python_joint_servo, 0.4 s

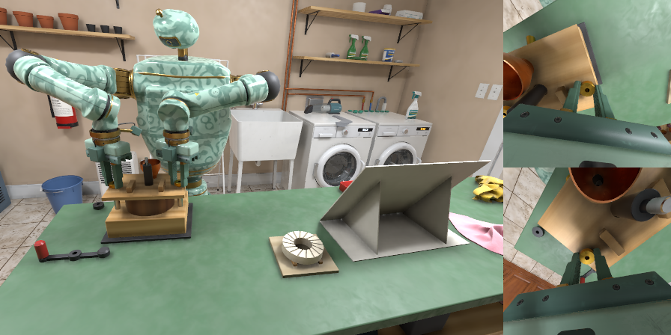R joints 114 35 -113 100 -105 88 -114, 496 -171 152, 0 0 -100, 52 85 0, 25. L joints 108 10 -105 84 128 -92 69, 495 4 152, 1 0 -100, 52 85 0, 25. Torso joints 313. Base. Camera 1195 81 493, -90 18 -39, 17 98 6
right.servo_j([1.985, 0.617, -1.976, 1.745, -1.839, 1.542, -1.987])
right.gripper.move(0.025)
left.servo_j([1.879, 0.168, -1.835, 1.474, 2.235, -1.610, 1.197])
left.gripper.move(0.025)
torso.move(0.313)
base.move(0.000, 0.000, 0.000)

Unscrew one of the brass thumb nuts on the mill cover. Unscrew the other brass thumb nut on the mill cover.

right.servo_j([2.007, 0.610, -2.003, 1.745, -1.814, 1.523, -2.431])
right.gripper.move(0.040)
left.servo_j([1.941, 0.153, -1.912, 1.477, 2.279, -1.535, 1.597])
left.gripper.move(0.040)
